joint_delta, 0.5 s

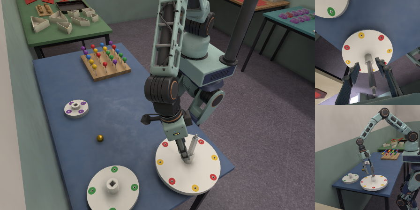R joints -27 42 18 94 8 53 60, 350 384 137, -31 15 -94, -40 -92 -1, 58. Torso joints 380. Base. Camera 648 637 701, -40 -59 -70, -86 51 7

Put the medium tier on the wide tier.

R485565438346432550499501 B500500500
